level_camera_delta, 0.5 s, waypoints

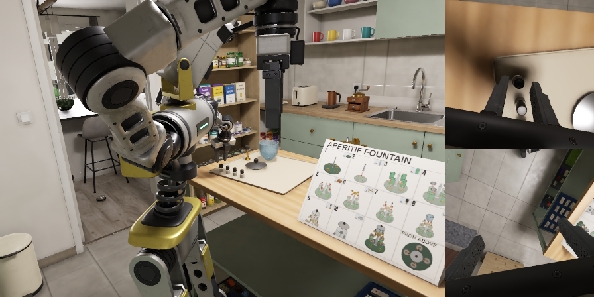R 84 93 503, 0 100 0, 23 0 97, 110. L -32 483 1422, -17 94 30, 87 0 49, 32. Base. Camera 555, -1 29 96, 100 5 0

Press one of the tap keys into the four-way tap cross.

R500500500 L501530500500500500500 B500500500
